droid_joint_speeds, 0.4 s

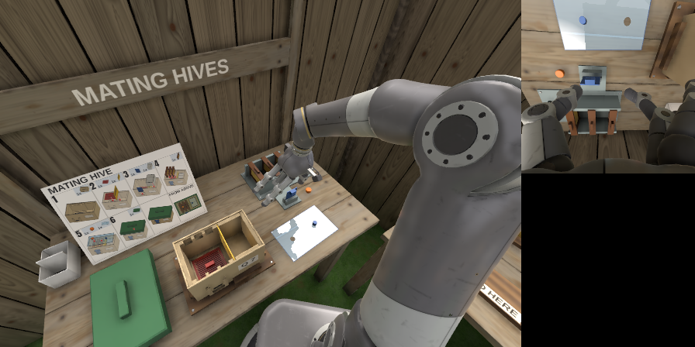R joints 18 19 37 111 -24 59 -123, 533 144 962, 2 10 -99, -65 76 6, 74, tips 0 -58 176, 30 125 157, 0 39 178, -30 125 157. Torso joints 697. Base. Head 9 47. Camera 19 169 1566, 67 11 -73, 16 -99 0

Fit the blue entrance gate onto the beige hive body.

[-0.01, 0.22, -0.10, -0.13, -0.12, -0.06, -0.02, 0.69, 0.000, 0.033, 0.000, 0.000, 0.000, 0.000, 0.000, -0.016, 0.000, 0.000, 0.000, 0.000, 0.000, 0.000, 0.000, 0.000, 0.00, 0.00]
